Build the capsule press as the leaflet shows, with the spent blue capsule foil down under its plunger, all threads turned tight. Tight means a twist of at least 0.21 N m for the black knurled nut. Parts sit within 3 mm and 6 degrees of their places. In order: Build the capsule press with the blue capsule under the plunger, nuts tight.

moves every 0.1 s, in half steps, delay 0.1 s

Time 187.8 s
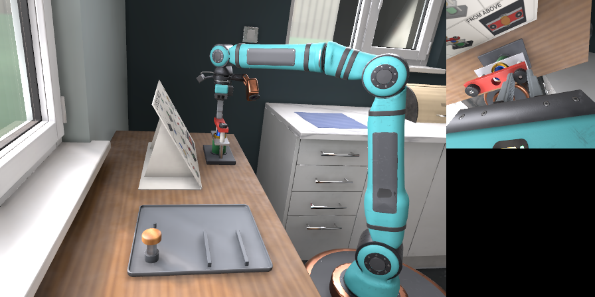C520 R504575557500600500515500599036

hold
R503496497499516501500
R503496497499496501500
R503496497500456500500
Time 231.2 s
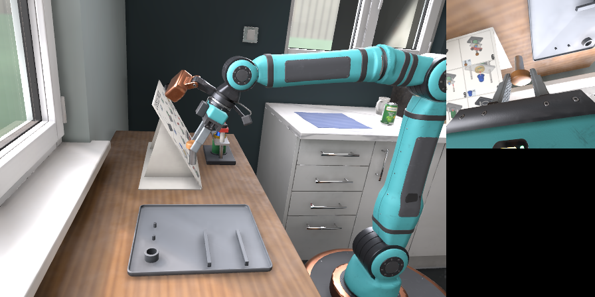C520 R489570461454588492515499401039

R530466639
R530466639
R530466639
R531466640
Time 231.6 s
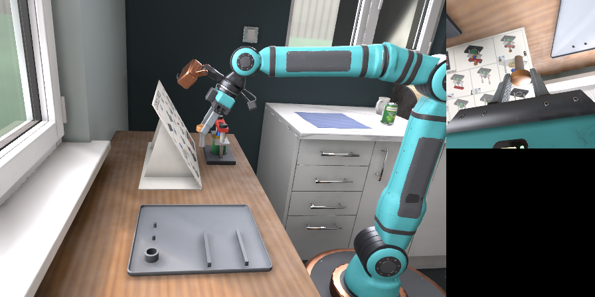C520 R494565485454588492515499401039

R530466639
R530466639
R530468639
R530468639
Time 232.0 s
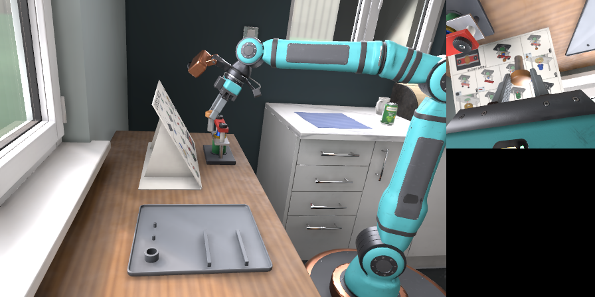C520 R499559508453588492515499401039

R528470640
R528478637
R527498625
R523522603
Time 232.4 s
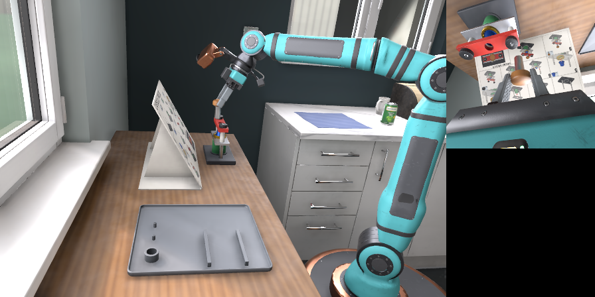C520 R503555531453588492515499401039

R515536569
R508538537
R504526513
R504514501
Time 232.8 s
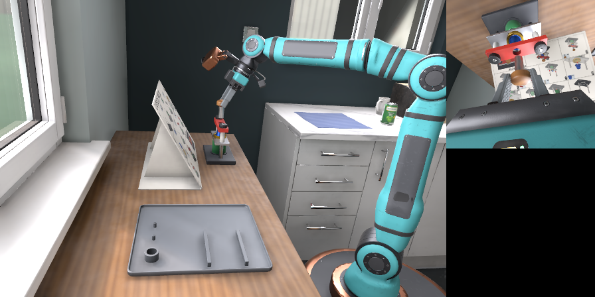C520 R506561543454588493515499401039

hold
hold
R501496499
hold
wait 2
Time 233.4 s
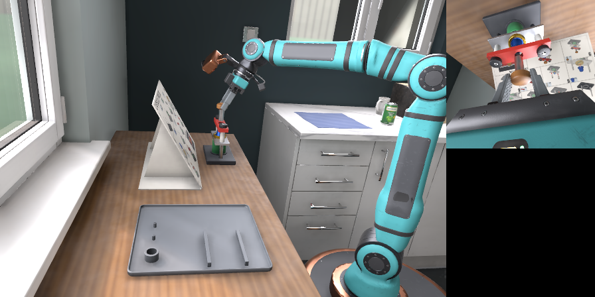C520 R506562543454588493515500401039

R501496496
R503496494
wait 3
R501502499
R501508499
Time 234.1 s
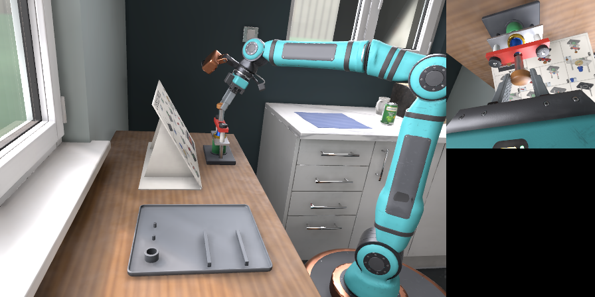C520 R506563543454588493515500401039

R501512499
R503512497
R504510499
R504510499
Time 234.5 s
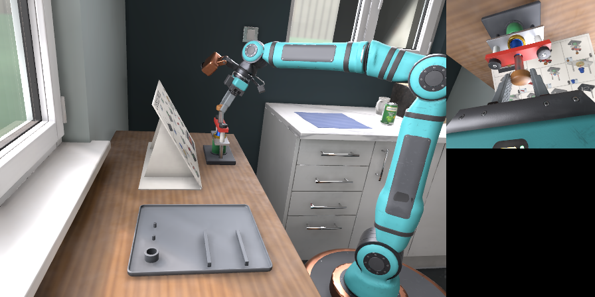C520 R506565543454588493515500401039

R501516499
R501520499
R501518499
R501514499500500500500
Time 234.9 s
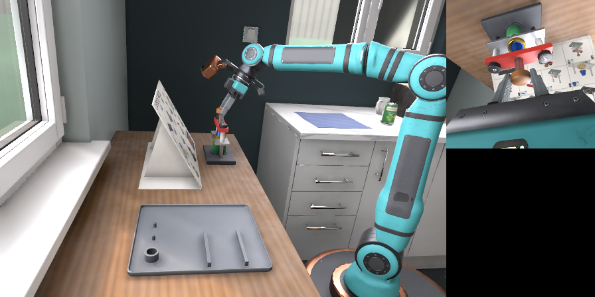C520 R506568543454588493515500401039

R503508497
hold
R503498497500500500500
hold
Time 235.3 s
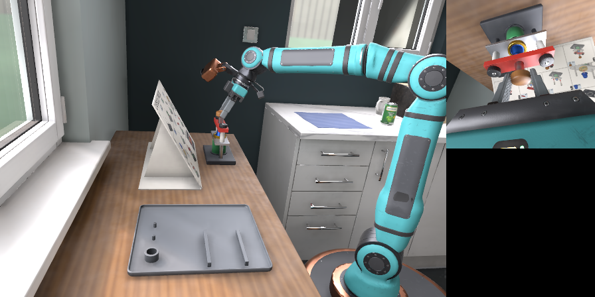C520 R506570543454588493515500401039

hold
R501498499500500500512
hold
hold
hold
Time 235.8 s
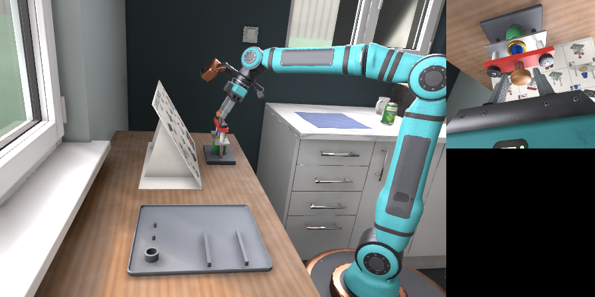C520 R506570543454589493515500401051

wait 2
R507480499
R513462502500500500503
R521442502
R531432503500500500507
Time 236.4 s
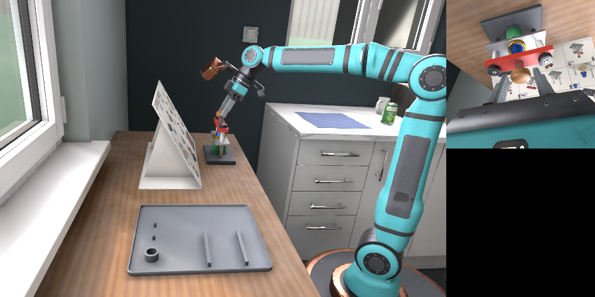C520 R507566543454589493515499401054

R549430505
R566434508500500500508
R579444509
R583452511500500500503
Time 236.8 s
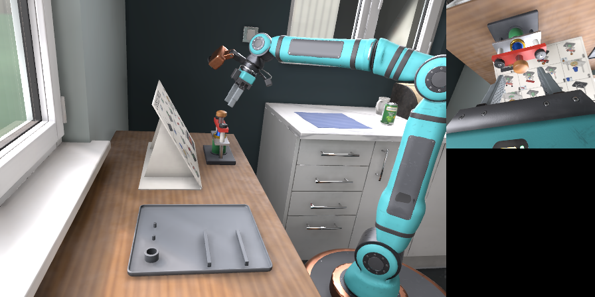C520 R515556544454589493515499401067

R571464509
R552476508
R531486503
hold
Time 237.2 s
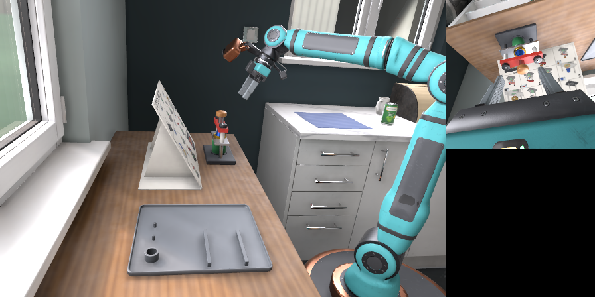C520 R526550546454588492515499401070

hold
hold
hold
hold
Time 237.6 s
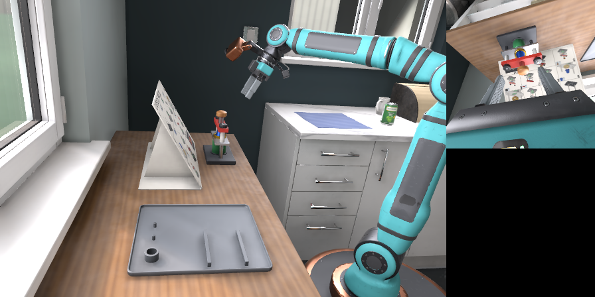C520 R527550546454589492515499401070

hold
hold
hold
hold
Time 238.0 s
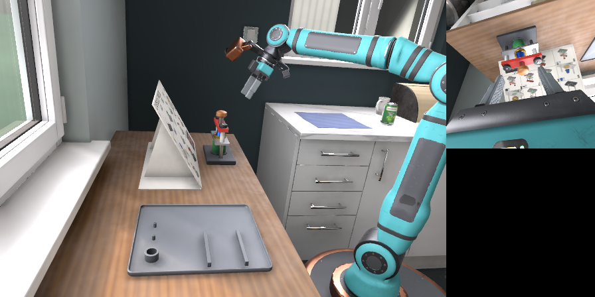C520 R527550546454589492515499401070

hold
hold
hold
hold
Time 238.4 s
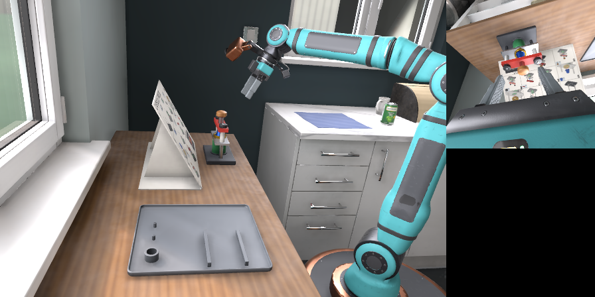C520 R527550546454589492515499401070

done
